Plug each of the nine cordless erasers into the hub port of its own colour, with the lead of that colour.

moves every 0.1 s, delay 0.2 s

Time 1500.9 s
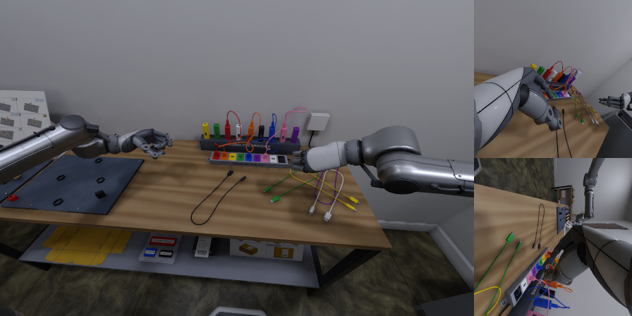C543 R549598348479567571404500472015t515529634i517573635m507547580r489543571e649545266 L440595362589534469467500406014t516471622i518428623m507453580r489457571e353570273 E504542

B500470500
B500456500
L506497499500500501500 B500446499
L503498499 B500439499
B500437499
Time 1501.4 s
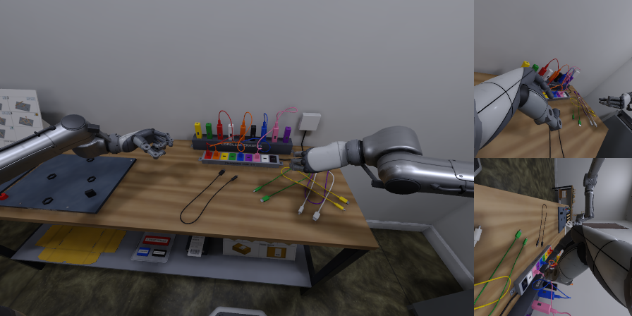C543 R550598348480567571404500473015t515529634i517573635m507547580r489543571e646545266 L440595362589534469467500406014t516471622i518428623m507453580r489457571e350569274 E504542

B500439500
R498499499501500500500 B500444500
B501453500
R499499499 B501466499
B500481499
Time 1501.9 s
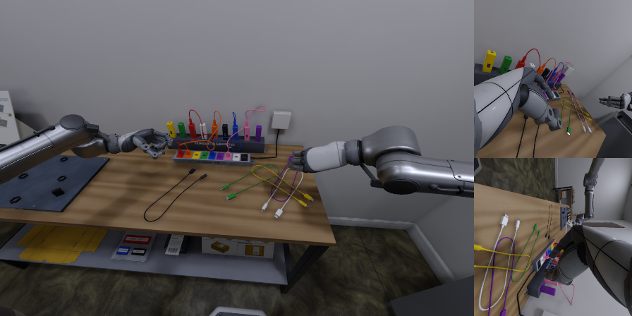C543 R548598348479567572404500472015t515529634i517573635m507547580r489543571e648546266 L439595362589534469467500406014t516471622i518428623m507453580r489457571e352569274 E504542

hold
hold
hold
hold
hold
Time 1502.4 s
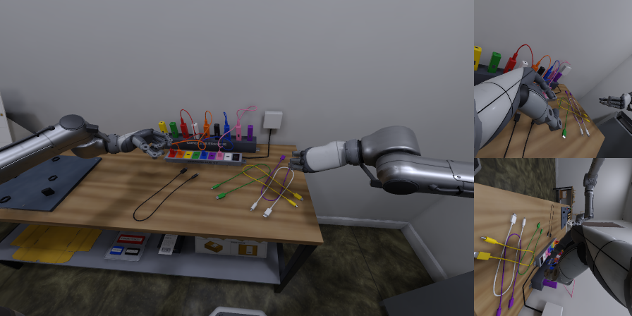C543 R549597348480567572404500473015t515529634i517573635m507547580r489543571e650545266 L440595362589534469467500406014t516471622i518428623m507453580r489457571e354570274 E504542

hold
hold
hold
R487498500 L501501504501504503500
R474498501 L502503509502508505500
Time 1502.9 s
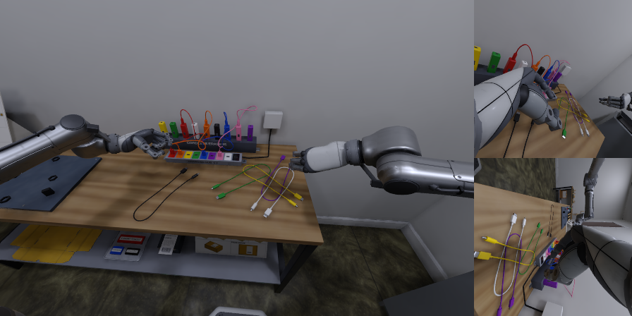C543 R549598348479567572404500473015t515529634i517573635m507547580r489543571e649545266 L440595362589534469467500406014t516471622i518428623m507453580r489457571e353569274 E504542

R460498502 L504505513504513508500
R451496503 L504506515505515509500
R447495502 L504505514506517510500
R446495502 L504505512506517510500
R447495502 L504505511507517510500
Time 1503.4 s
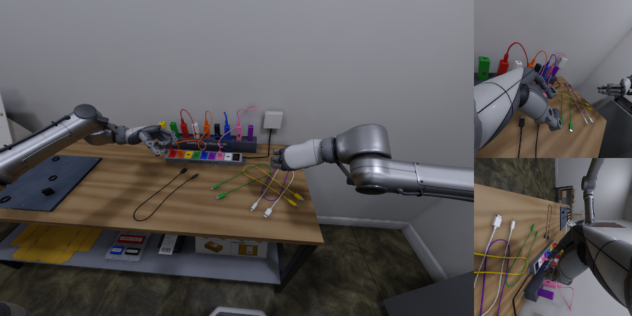C543 R529596350480567571404500473015t515529634i517573635m507547580r489543571e640560282 L441599368575547454447500415014t516471622i518428623m507453580r489457571e360573287 E504542

R447495502 L505505510508516510500
R448495502 L505505509509516509500
R448496502 L505504508509517508500
R455496501 L504505508509517508500
R465497500 L504505508509517508500
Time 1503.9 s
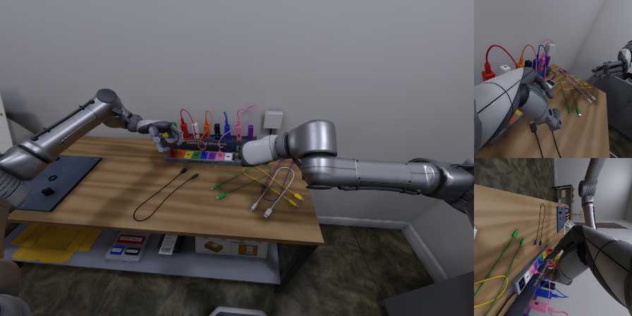C543 R502594351480567571404500473015t515529634i517573635m507547580r489543571e619572304 L442603373551564442425500434014t516471622i518428623m507453580r489457571e372574302 E504542

R476497500 L505505506510517507500e524494524
R484498499 L506504505511517506500
R492498499 L505505504511517505500
R497499499 L504505504511517505500
L504506504511517504500
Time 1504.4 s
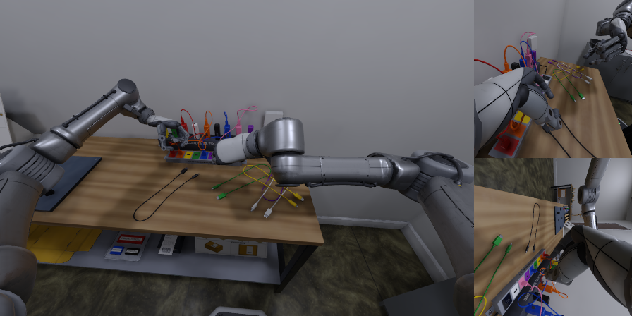C543 R489594352480567571404500473015t515529634i517573635m507547580r489543571e607575312 L442607377525579444408501460014t516471622i518428623m507453580r489457571e383572313 E504542

L504506504511516504500
L504506503511516503500
L503506502512517502500
L503507501512517501500
L503507502512517501500
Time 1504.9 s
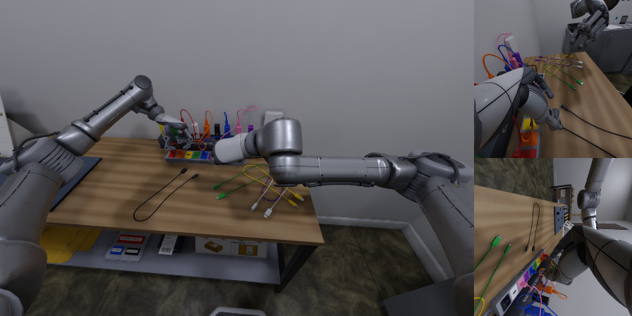C543 R489594352480567572404500473015t515529634i517573635m507547580r489543571e607575312 L443611380504591458400501491014t516471622i518428623m507453580r489457571e390572318 E504542

L503508502511517500500
L502508501511516500500
L501509500511516499500
L501509500512517498500e504501502
L501509500511517497500
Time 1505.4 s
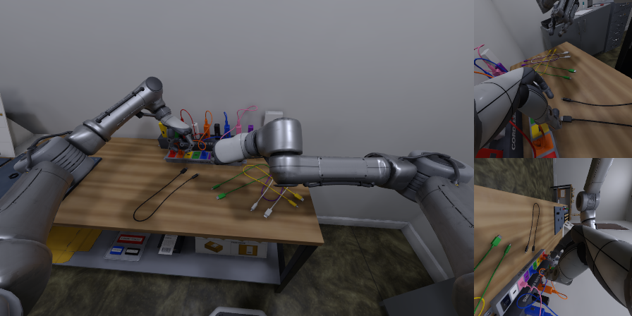C543 R489594352480567572404500473015t515529634i517573635m507547580r489543571e607575312 L443617382495597477402500521014t516471622i518428623m507453580r489457571e393573320 E504542

L501510499511517497500
L501512499511517496500
L501512499510516495500
L500513499508512496500
L500514499505508498500
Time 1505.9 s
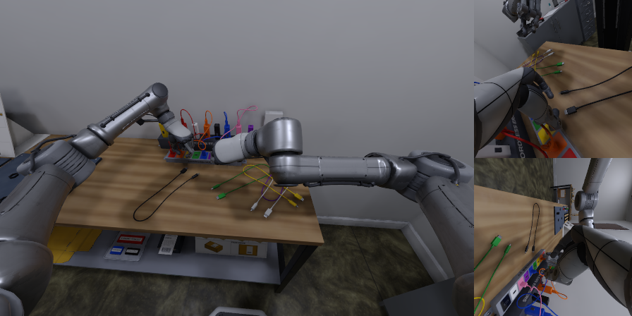C543 R489594352479567572404500473015t515529634i517573635m507547580r489543571e607575312 L443623383499600496412501548014t516471622i518428623m507453580r489457571e393576320 E504542

L500509499503504499500
hold
L501499498500500500500
hold
L500501498
L498511493
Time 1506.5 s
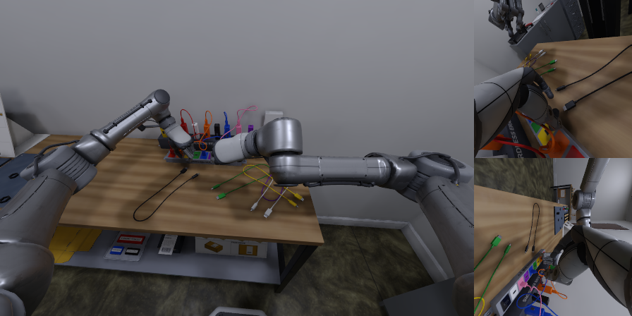C543 R489594352480567572404500473015t515529634i517573635m507547580r489543571e607575312 L443626383500600500415500553014t516471622i518428623m507453580r489457571e393578319 E504542

L497523488500499500500
L498527490
L499523495
L501516498
L501510499
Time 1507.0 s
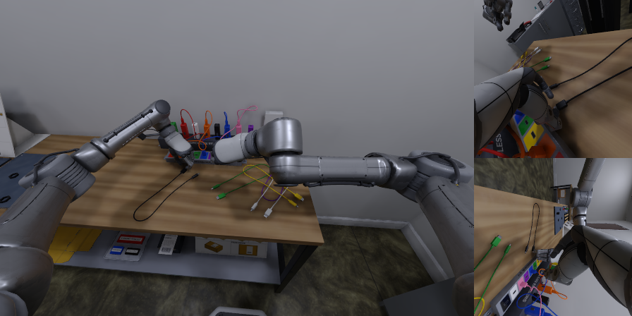C543 R489594352480567572404500473015t515529634i517573635m507547580r489543571e607575312 L442637380500600500415500552014t516471622i518428623m507453580r489457571e392584316 E504542

L501505499
L500502499
hold
hold
Lt501497500i500503500
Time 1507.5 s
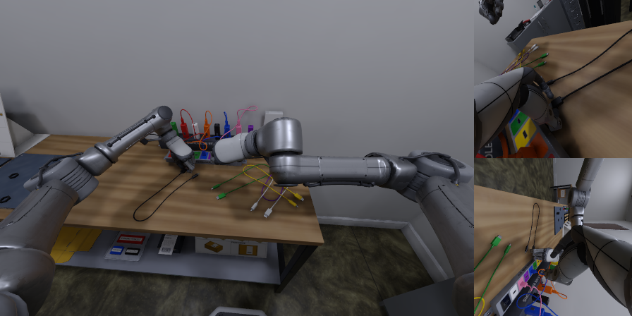C543 R489594352479567572404500473015t515529634i517573635m507547580r489543571e607575312 L442639380500600500415500552014t516471622i518428623m507453580r489457571e392585316 E504542

Lt501495500i500504500
hold
Lt501495500i501504501
Lt501496500i501504501
Lt501496500i501504500
Lt500498499i500502499
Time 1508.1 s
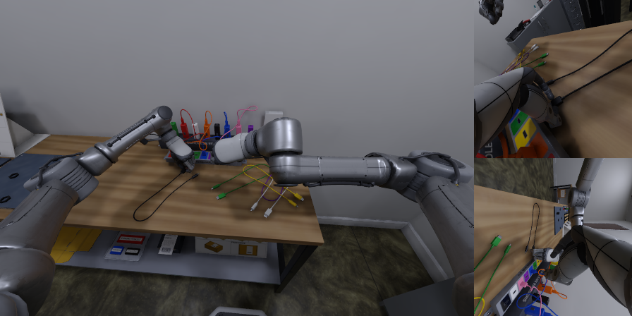C543 R489594352479567572404500473015t515529634i517573635m507547580r489543571e607575312 L442639380500600500415500552005t517464622i519433624m507453580r489457571e392585316 E504542

Lt501493497i501507496m500500498r500499498
Lt501487495i502513494m500500496r500500497
Lt501485495i502514494r500500497
L501496498t501486495m500500497r500500497
L501491498t501486495m500500497r500500497
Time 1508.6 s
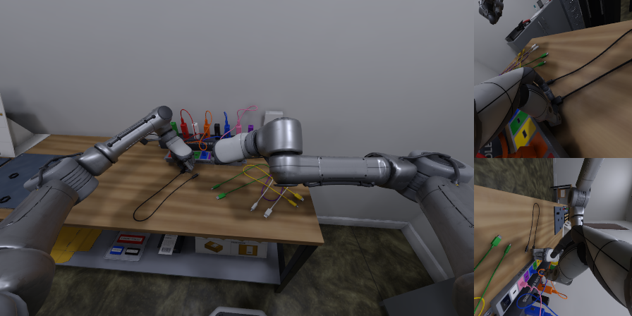C543 R489594352480567572404500473015t515529634i517573635m507547580r489543571e607575312 L442640380500600500415500552002t518462622i519435623m507453576r489457568e392585316 E504542

L500482497t501486495m500500497r500500497
L500472494t501486495m500500497r500499497
L499468492498497501500t501486495m500500497r500499497
L499471491493491504500t501486495m500500497r500499497e495484502
L499477490490486505500t501486495m500500497
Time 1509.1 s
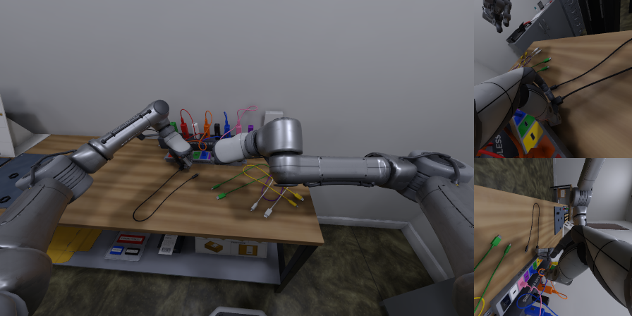C543 R489594352479567572404500473015t515529634i517573635m507547580r489543571e607575312 L442630378500600499414500551002t518462622i519435623m507453572r489456563e389581315 E504542

R501499499 L498481490488484505500t501486495m500499497r500499498
R498499496501499500500 L498483489488484504500t501486495
R492499490502497501500 L497484489488484504500t501486495m500499499r500498499
R486500483504495502500 L497485487488484503500t501486495
R481500477506493504500 L496487487488484502500t501486495
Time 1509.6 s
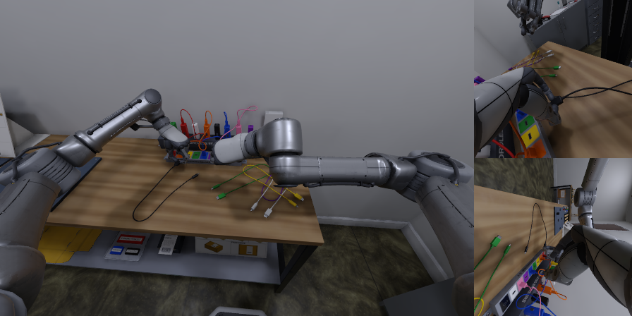C543 R487594350477565572405500470015t515529634i517573635m507547580r489543571e607575312 L440620372494597477403500524003t518462622i519435623m507452568r489454560e385576314 E504542

R479500475507492505500 L496488486487484502500t501486495
R480500476508492505500 L496488486487484501500t501486495
R481501477508492505500 L495488485488484500500t501486495
R482501477508491504500 L495489484488484499500t501486495
R482501478508491504500 L494490482488484499500t501486495
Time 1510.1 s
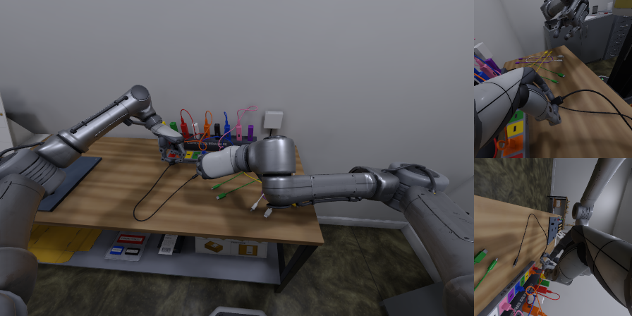C543 R477593339464555576409497459015t515529634i517573635m507547580r489543571e601586311 L438614365501590457400500498003t518462622i519435623m507452568r489453560e379574309 E504542

R483500480508491505500 L494491482488484498500t501486495
R483501480507491505500 L494491481487484497500t501486495e481495481
R483501480507491505500 L494491480487484497500t501486494
R482500479508492505500 L493491478488484496500t501486494
R482500479508492505500 L492492476489484495500t501486495
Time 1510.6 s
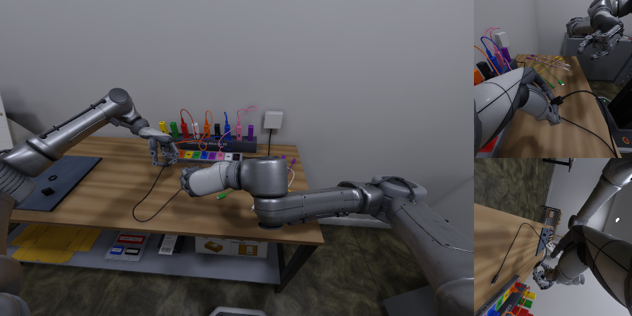C543 R466594328447540575418497443015t515529634i517573635m507547580r489543571e596595310 L436609354520577440405499468003t518462622i519435623m507452568r489453560e369571300 E504542

R481501478508491504500 L491493474489484495500t501486495
R481501477507491505500 L491493472489484494500t501486495
R479500476507491505500 L490493469489484493500t501486495
R478500476507492504500 L489493466489484493500t501486495
R479500477506494503500 L490493467491486493500t501486495
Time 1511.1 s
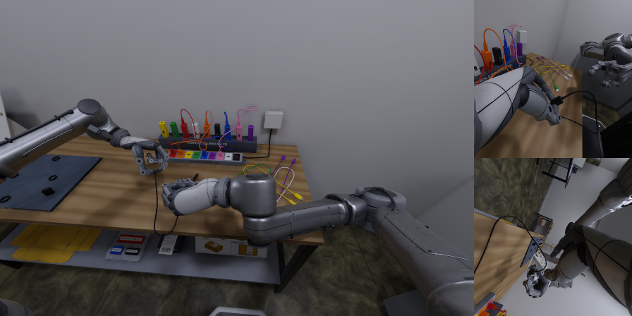C543 R455593317433525570427499431015t515529634i517573635m507547580r489543571e589603308 L432605340545562436418500442003t518462622i519435623m507452568r489453560e356567281 E504542

R483500480503496502500 L491495470492488494500t501486494
R488499485 L493496475494491495500t500486494
R491499489 L495497480496493496500t500486495
R494499492 L497498486498496497500t500486495
Lt500486495
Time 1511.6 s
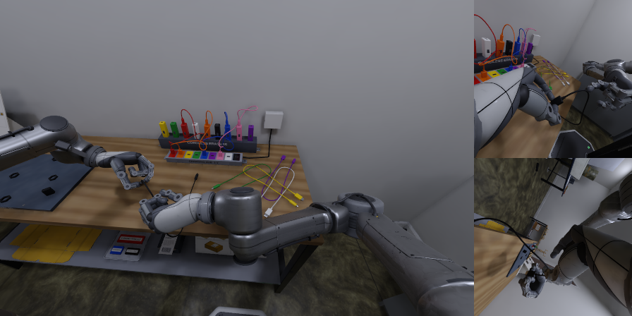C543 R447593309430521568431500428015t515529634i517573635m507547580r489543571e580608308 L428603328562551440430500428003t518462622i518435623m507452568r489453560e349558264 E504542

L501499498499500500500t500486494
Lt500486494
Lt500486495
Lt500486495
Lt500486495
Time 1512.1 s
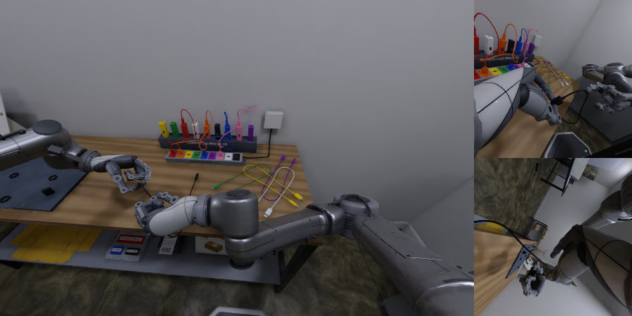C543 R447593309430521568431500428015t515529634i517573635m507547580r489543571e579608308 L428603327562550440431499428003t518462622i518435623m507452568r489453560e348557262 E504542

Lt500486494
Lt500486494
Lt500486495
Lt500486495
Lt500486495
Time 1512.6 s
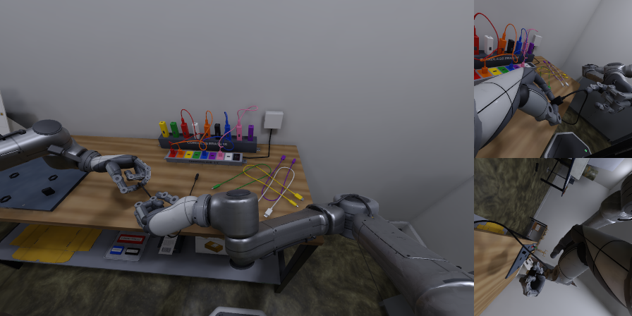C543 R447593309430521568431500428015t515529634i517573635m507547580r489543571e579608308 L428603327562550440431499428003t518462622i518435623m507452568r489453560e348557262 E504542

Lt500486494
Lt500486494
Lt500486495
Lt500486495
Lt500486495
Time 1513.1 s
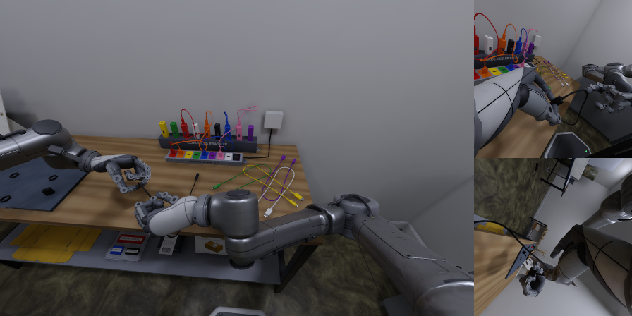C543 R447593309430521568431500428015t515529634i517573635m507547580r489543571e579608308 L428603327562550440431499428003t518462622i518435623m507452568r489453560e348557262 E504542

Lt500486494
Lt500486494
Lt500486494
Lt500486495
R500499500 Lt500486495
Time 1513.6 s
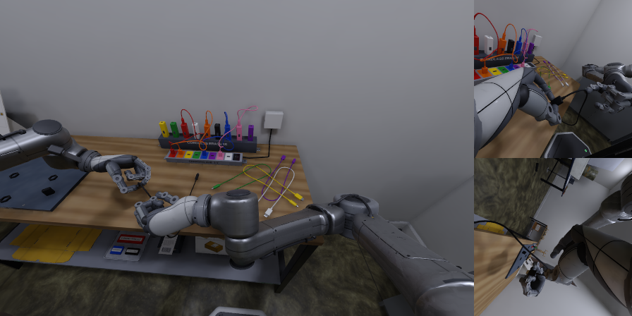C543 R447593309430521568431500428015t515529634i517573635m507547580r489543571e579608308 L428603327562550440431499428003t518462622i518435623m507452568r489453560e348557262 E504542

R495501505 Lt500486495
R488503511 Lt500486494
R481506518 Lt500486494
R476507523 Lt500486494
R478506522 Lt500486495
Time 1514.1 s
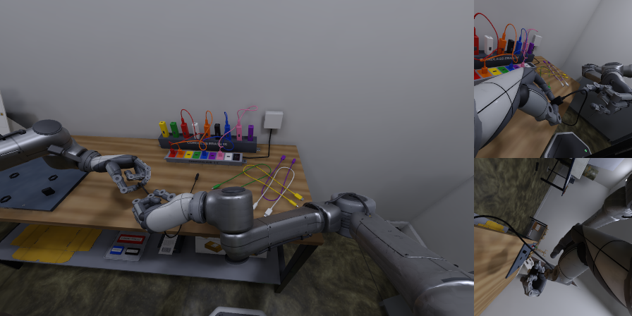C543 R442595313430521568431500428015t515529634i517573635m507547580r489543571e576607309 L428603327562550440431499428003t518462622i518435623m507452568r489453560e348557262 E504542

R482504518 Lt500486495
R487503513 Lt500486495
R490503510 Lt500486494
R493502507 Lt500486494
R494501504 Lt500486494
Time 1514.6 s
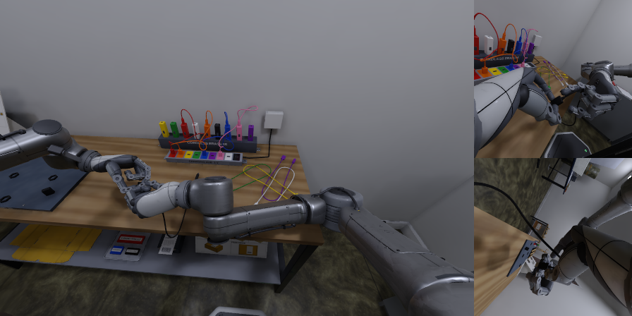C543 R433598322430521568431500428015t515529634i517573635m507547580r489543571e569605312 L428603327562550440431499428003t518462622i519435623m507452568r489453560e348557262 E504542

R497500502 Lt500486495
Lt499486495
Lt499486495
Lt499486494
Lt499486494
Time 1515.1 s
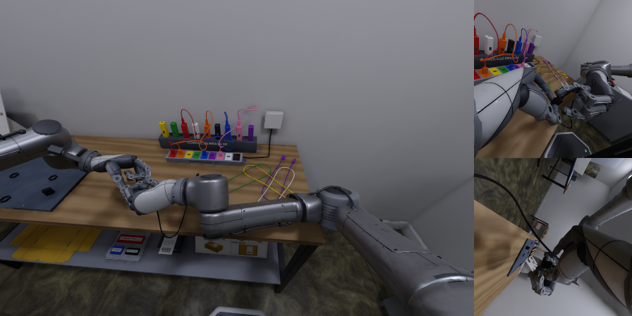C543 R431598324430521568431500428015t515529634i517573635m507547580r489543571e567605312 L428603327562550440431499428003t518462622i519435623m507452568r489453560e348557262 E504542

Lt499486494
Lt499486495
R501499500 Lt499486495
Rr500501500 Lt499486495
Lt499486494
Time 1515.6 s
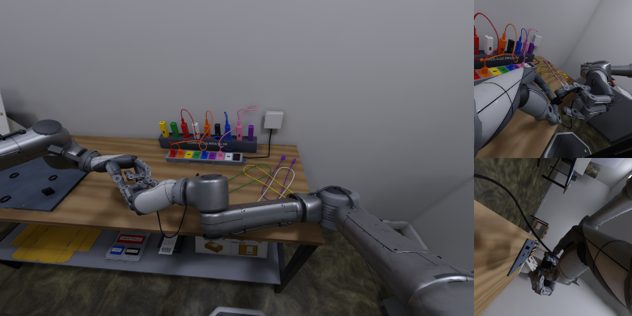C543 R431598324430521568431500428015t515529634i517573635m507547580r489543571e567605312 L428603327562550440431499428003t518462622i519435623m507452568r489453560e348557262 E504542

Lt499486494
Lt499486494
R501498499500501499500 Lt499486495
R500497500498501496500r499499501 Lt499486495
R499496501496501494500 Lt499486495
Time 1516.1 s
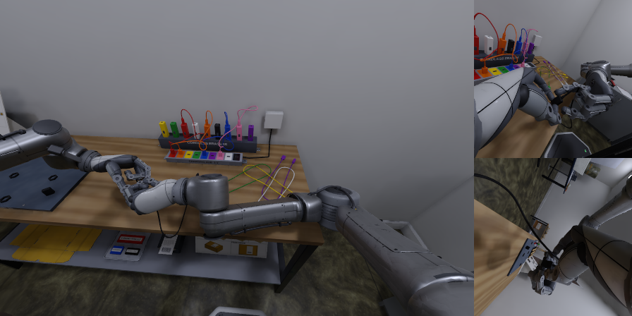C543 R431598324430521568430501428015t515529634i517573635m507547580r489544571e567605312 L428603327562550440431499428003t518462622i519435623m507452568r489453560e348557262 E504542

R499496502495502493500 Lt499486494
R499496501496502494500 Lt499486494
Rr501500501 Lt499486494
Lt499486495
Lt499486495
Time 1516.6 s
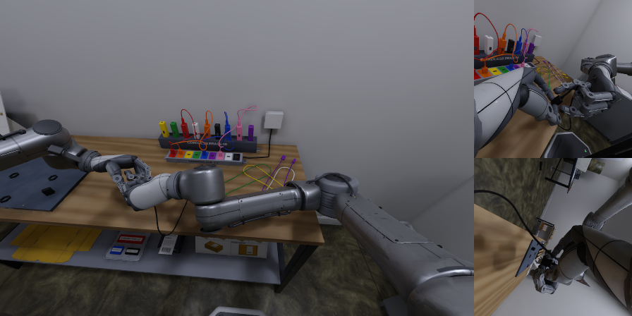C543 R430597325434532568429503430015t515529634i517573635m507547580r489543572e565596318 L428603327562550439431499428003t518462622i519435623m507452568r489453560e349557262 E504542

Lt499486495
Rr500501500 Lt499486494
Rt500502500i499498500 Lt499486494
Rt501504500i500496500 Lt499486494
Ri500495500 Lt499486495
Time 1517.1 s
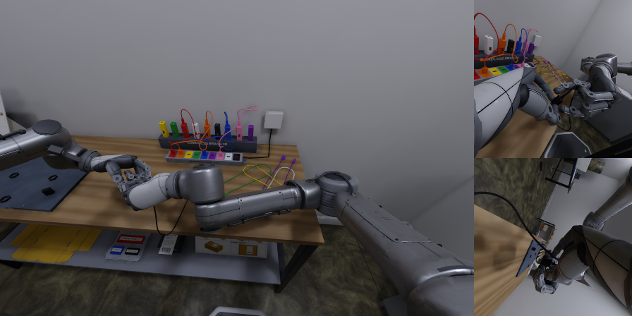C543 R430597325434532568429503430014t515530634i516573635m507547580r489544571e565596317 L428603327562550440431499428003t518462622i519435623m507452568r489453560e348557262 E504542

Rt500503500i500495500 Lt499486495
Rt500503500i500495500 Lt499486495
Ri500495500 Lt499486494
Rt500503500i500495500 Lt499486494
Rt500501500 Lt499486494
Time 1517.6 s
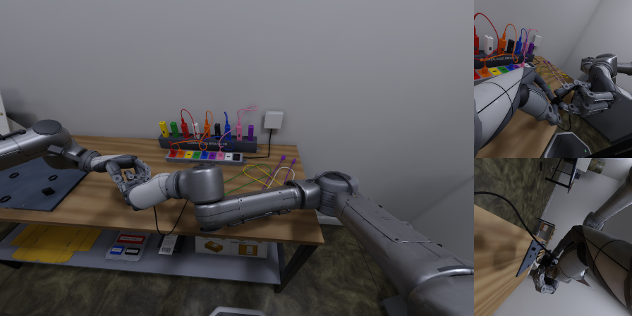C543 R430597325434532568429503430006t516534634i517566636m507547580r489544571e565596317 L428603327562550440431499428003t518462622i519435623m507452568r489453560e348557262 E504542

Rt501512497i502487496m500500499r500500499 Lt499486495i503514494
Rt503526491i505474489m500500497r500500497 Lt499486495
Rt504536484i507464481m500500496r500500497 Lt498486495
Rt504535484r500500497 Lt498486494
Rt504535484m500500497r500500497 Lt498486494
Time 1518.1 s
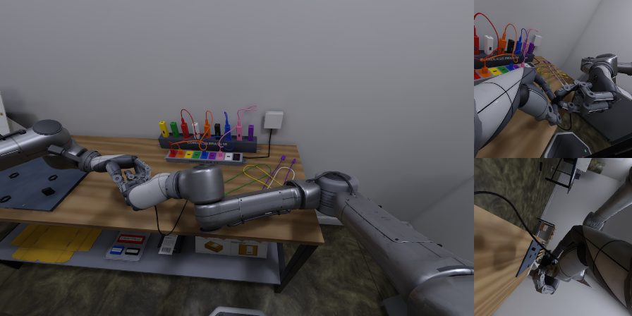C543 R430597325434532568429503430002t516537634i517563636m507547578r489544569e565596317 L428603327562550439431499428003t518462622i520435623m507452568r489453560e348557262 E504542

Rt504535484i507464481m500500497r500500497 Lt498486494
Rt504535484m500500497r500500497 Lt498486495
Rt504535484m500500497r500501497 Lt498486495
Rt504535484m500500497r500501497 Lt499486495
Rt504535484i507463481m500500497r500501497 Lt499486495
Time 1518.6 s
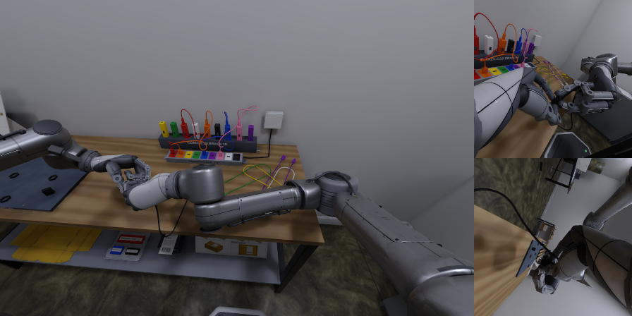C543 R430597325434532568429503430002t516537634i517563636m507547573r489544564e565596317 L428603327562550440431499428003t518462622i520435623m507452568r489453560e348557262 E504542

Rt504535484m500500497 Lt499486494
Rt504535484m500500497r500501498 Lt499486494
Rt504536483i507463480m500501498 Lt499486495
Rt504536483m500501498 Lt499486495
Rt504536483 Lt499486495
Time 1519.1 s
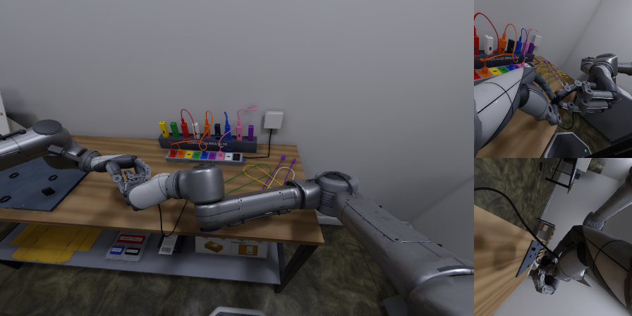C543 R430597325434532568429503430002t516537634i517563636m507548569r489546560e565596318 L428603327562550440431499428003t518462622i520435623m507452568r489453560e348557262 E504542

Rt504536483 Lt499486495
Rt504536483 Lt499486495
Rt504536483 Lt499486494
Rt504536483 Lt499486494
Rt504536483 Lt499492497i500508497
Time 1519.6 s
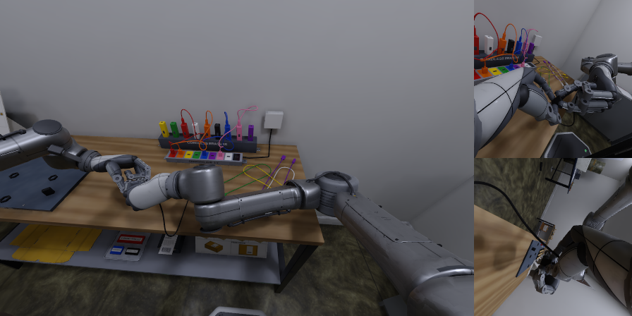C543 R430597325434532568429503430003t516537634i517563636m507548568r489546560e565596317 L428603327562550439431499428003t518462622i520435623m507452568r489453560e348557262 E504542

Rt504536483 Lt500499500i500501500
Rt504536483 Lt500501500i501500500
Rt504536483 Li501500500
Rt504536483 Lt500501500i500500499
Rt504536483 Lt500501500i500499499
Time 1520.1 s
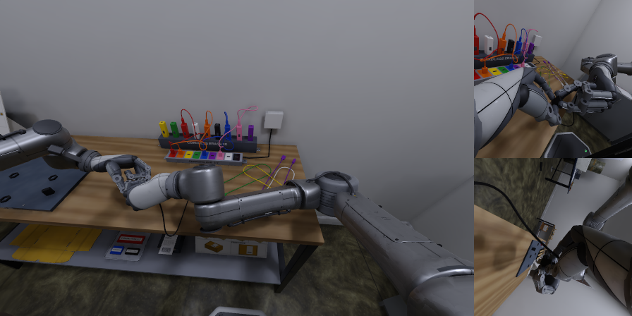C543 R430597325434532568429503430003t516537634i517563636m507548568r489546560e565596317 L428603327562550440431499428005t517464622i520433624m507452568r489453560e348557262 E504542

Rt504536483 Lt499504500i499496500
Rt504536483 Lt499508500i499494500m500501505r500502505
R501499499t504536483 Lt499508500i498495500m500502508r500503507
Rt504536483 Lt499504500i498499500m500502508r500503507
Rt504536483 L500497504501500500500i499501500m500500506r500501506
